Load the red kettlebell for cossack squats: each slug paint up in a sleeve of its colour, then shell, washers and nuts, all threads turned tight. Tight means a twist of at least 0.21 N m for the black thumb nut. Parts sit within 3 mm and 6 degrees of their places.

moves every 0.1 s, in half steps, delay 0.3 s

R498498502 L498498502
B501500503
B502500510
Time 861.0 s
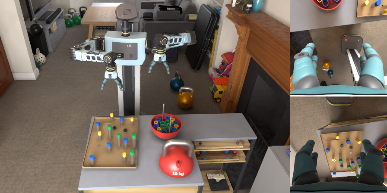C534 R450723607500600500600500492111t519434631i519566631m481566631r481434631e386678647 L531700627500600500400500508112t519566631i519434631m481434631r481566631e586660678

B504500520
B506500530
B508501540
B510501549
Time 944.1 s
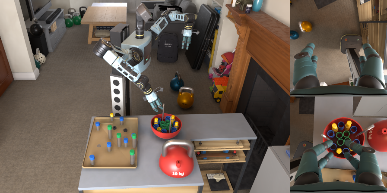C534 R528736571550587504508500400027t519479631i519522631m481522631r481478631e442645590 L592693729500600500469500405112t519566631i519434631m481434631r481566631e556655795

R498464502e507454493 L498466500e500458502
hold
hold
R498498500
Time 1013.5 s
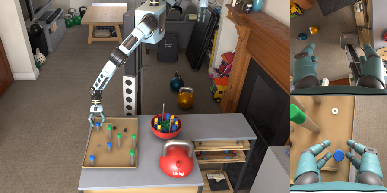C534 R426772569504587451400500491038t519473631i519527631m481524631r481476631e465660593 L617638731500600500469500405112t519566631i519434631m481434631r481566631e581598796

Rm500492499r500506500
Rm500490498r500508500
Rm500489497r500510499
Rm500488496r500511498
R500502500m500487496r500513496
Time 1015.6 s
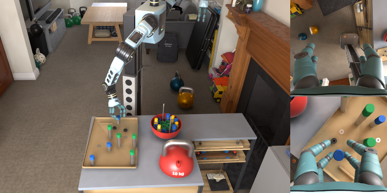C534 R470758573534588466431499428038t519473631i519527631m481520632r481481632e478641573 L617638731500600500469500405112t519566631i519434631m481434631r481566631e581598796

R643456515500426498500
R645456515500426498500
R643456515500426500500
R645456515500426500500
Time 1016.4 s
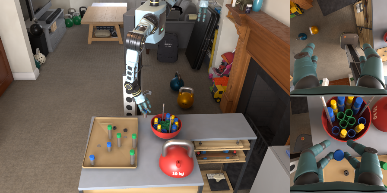C534 R516745578548588501503499400038t519473631i519527631m481520632r481481632e492621566 L617638731500600500469500405112t519566631i519434631m481434631r481566631e581598796

R547540503498474500500
R518544501
R504530499
R500514500
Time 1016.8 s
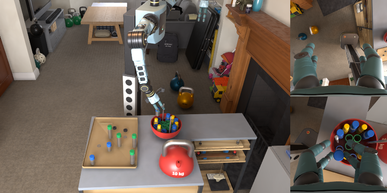C534 R533746580546587515532500405038t519473631i519527631m481520632r481481632e492623566 L617638731500600500469500405112t519566631i519434631m481434631r481566631e581598797

hold
hold
hold
R498498500
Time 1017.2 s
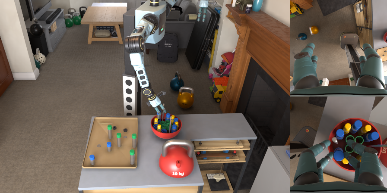C534 R533750580546588516533500406038t519473631i519527631m481520632r481481632e490628566 L617638731500600500469500405112t519566631i519434631m481434631r481566631e581598796

hold
hold
hold
R498498502
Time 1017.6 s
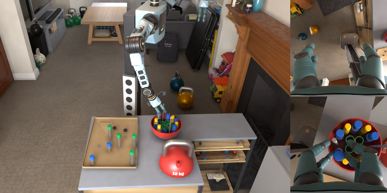C534 R533751580546588516533500406038t519473631i519527631m481520632r481481632e490628566 L617638731500600500469500405112t519566631i519434631m481434631r481566631e581598796

hold
R496500503
R494504503
hold
R496504503
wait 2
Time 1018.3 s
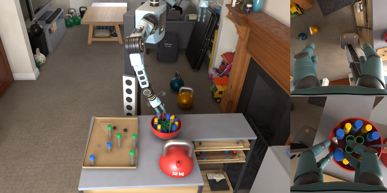C534 R533751580546588516533500406038t519473631i519527631m481520632r481481632e490629566 L617638731500600500469500405112t519566631i519434631m481434631r481566631e581598796

hold
hold
hold
hold
R496496503
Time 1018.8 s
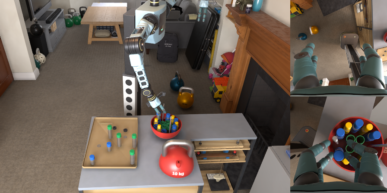C534 R533752580546588516533500406038t519473631i519527631m481520632r481481632e489630566 L617638731500600500469500405112t519566631i519434631m481434631r481566631e581598796

hold
hold
R498498502
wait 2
R500502500
R500506500
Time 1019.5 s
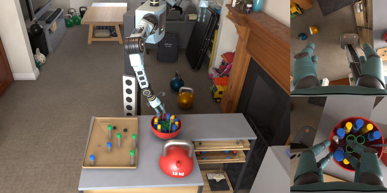C534 R533752580546588516533500406038t519473631i519527631m481520632r481481632e489629566 L617638731500600500469500405112t519566631i519434631m481434631r481566631e581598796

R500512500
R500514500
R498510500
hold
hold
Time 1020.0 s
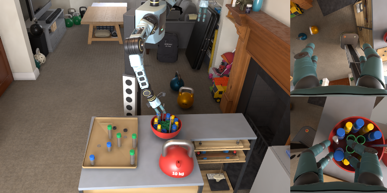C534 R533753580546588516533500406038t519473631i519527631m481520632r481481632e489632567 L617638731500600500469500405112t519566631i519434631m481434631r481566631e581598796

hold
R498510500
R498524500
R500534500
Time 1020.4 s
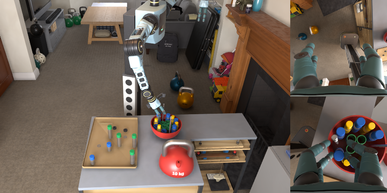C534 R533754580546588516533500406038t519473631i519527631m481520632r481481632e488633567 L617638731500600500469500405112t519566631i519434631m481434631r481566631e581598796

R500536502
R498526502
hold
hold
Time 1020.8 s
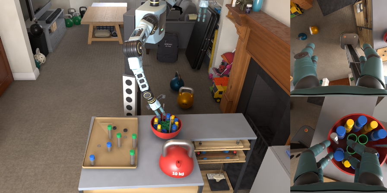C534 R533758580546588516533500406038t519473631i519527631m481520632r481481632e487636568 L617638731500600500469500405112t519566631i519434631m481434631r481566631e581598796

hold
hold
hold
R498502500m500499499r500501499
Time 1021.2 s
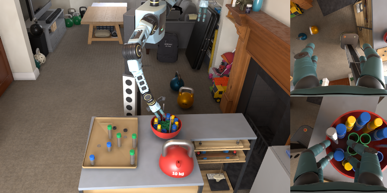C534 R533761580546588516533500406038t519473631i519527631m481520632r481481632e486639569 L617638731500600500469500405112t519566631i519434631m481434631r481566631e581598796

Rm500499500r500499500
Rt500501500i500499500m500501500
Rt500503500i500498500
R496486499
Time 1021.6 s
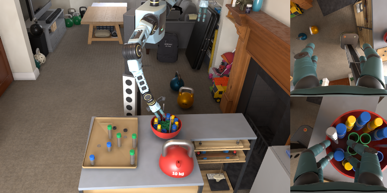C534 R533761580545588516533500406038t519473631i519527631m481521632r481480632e486640569 L617638731500600500469500405112t519566631i519434631m481434631r481566631e581598796

R486462492m500499500
R468438480i500499500
R444418464
R424408451m500503499r500498499
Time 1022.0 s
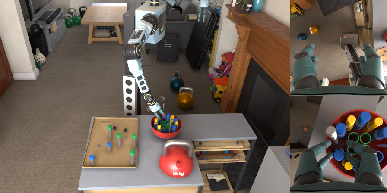C534 R533759580545588516533500406033t519476631i519526631m481522632r481479633e487638568 L617638731500600500469500405112t519566631i519434631m481434631r481566631e581598796

R412402444m500505499r500494499
R407400440m500504499r500495499
R407400440r500497499
R407400440
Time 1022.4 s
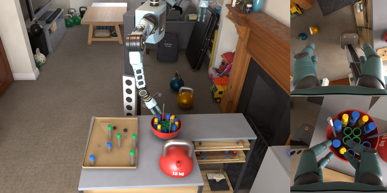C534 R524748574545588515533499406033t519476631i519525631m481522632r481479632e491626566 L617638731500600500469500405112t519566631i519434631m481434631r481566631e581598796

R407400438e548440507
R405400439m500499500
R405400439
R405400439
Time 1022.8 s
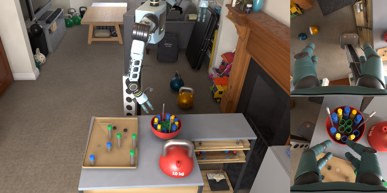C534 R508730563545588515533499406033t519476631i519525631m481525631r481475631e500609566 L617638731500600500469500405112t519566631i519434631m481434631r481566631e581598796

R407400438
R405398439
R405400439
R412408445
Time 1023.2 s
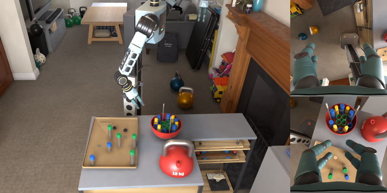C534 R493715553545588515533500406033t519476631i519525631m481524631r481475631e505603567 L617638731500600500469500405112t519566631i519434631m481434631r481566631e581598796

R426424455r500501500
R447446469
R468468484
hold
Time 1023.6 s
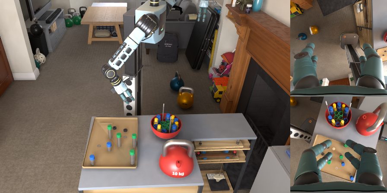C534 R481701544545588516533500406033t519476631i519525631m481524631r481475631e504603567 L617638731500600500469500405112t519566631i519434631m481434631r481566631e581598796

R494494499
hold
hold
hold
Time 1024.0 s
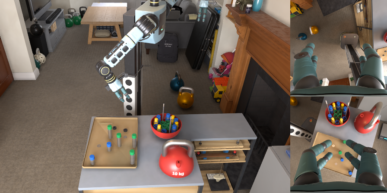C534 R475696541545588516533500406033t519476631i519525631m481524631r481476631e502604567 L617638731500600500469500405112t519566631i519434631m481434631r481566631e581598796

R498504502 L498504502
R498512502e500516498 L498514502e500512500
R498524502e502530500 L498526502e500526500
R498538502e502542500 L498538502e500540500
R498548502e500552500 L499548504e500550500
R498560502e498558498 L499560504e500558502
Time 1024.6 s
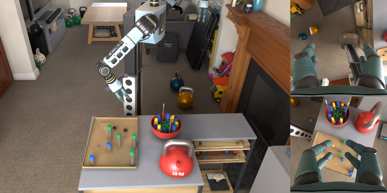C534 R475698541546588516533500406033t519476631i519525631m481524631r481476631e502606567 L617640731500600500469500405112t519566631i519434631m481434631r481566631e581600796

R498566502e494562499 L497568505e500562502
R498566502e496564499 L496568503e500562502
R498562502e498562498 L496562503e500560500
R498558502e500560500 L498558502e500558500
